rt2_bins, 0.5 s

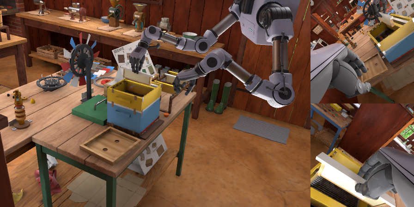R 643 -80 350, 5 9 -99, 50 86 11, 12, tips 15 33 124, 22 60 126, 5 61 125, -12 43 56, -28 40 51. L 430 300 408, 8 -5 -100, -87 48 -10, 23, tips 15 -28 125, 22 -66 125, 5 -65 125, -11 -40 66, -27 -38 60. Base. Camera 646 1514 962, -7 -89 -46, -100 4 8

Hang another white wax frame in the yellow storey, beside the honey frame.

0 126 127 77 129 135 131 254 128 128 128 128 128 128 128 128 128 128 128 128 128 128 128 128 128 128 128 128 128 195 128 128 128 128 128 128 128 128 128 128 128 128 128 128 128 128 128 128
